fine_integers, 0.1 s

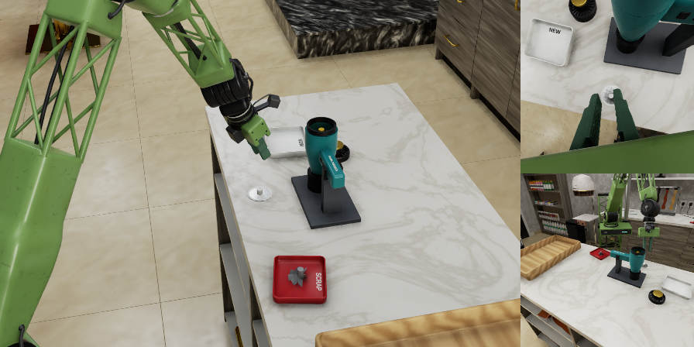R 836 153 113, 39 -6 -92, -14 -99 0, 21. Base. Camera -140 -896 1057, 56 60 -57, 72 -69 -3
83586,15306,11302,30415,-2156,6316,2124,0,0,0

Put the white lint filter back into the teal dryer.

83250,15580,7985,30342,-2162,6480,2124,-3,-9,0
